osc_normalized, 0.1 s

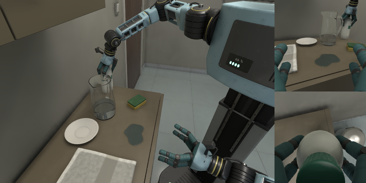R 281 -641 129, 15 -28 -95, -88 -47 0, 48, tips 20 -32 130, 19 31 131, -19 34 131, -19 -35 131. L 313 -82 118, 35 -94 0, -94 -35 1, 110, tips 19 63 131, 19 -63 131, -19 -63 131, -19 63 131. Camera 606 106 582, -48 -64 -60, -80 59 1

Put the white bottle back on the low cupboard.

[-0.003, 0.001, -0.004, 0.000, 0.000, 0.000, 0.42, 0.000, 0.000, 0.000, 0.000, 0.000, 0.000, 0.000, 0.000, 0.000, 0.000, 0.000, 0.000, 0.000, 0.000, 0.000, 0.000, 0.000, 0.000, -0.97, 0.000, 0.000, 0.000, 0.000, 0.000, 0.000, 0.000, 0.000, 0.000, 0.000, 0.000, 0.000]
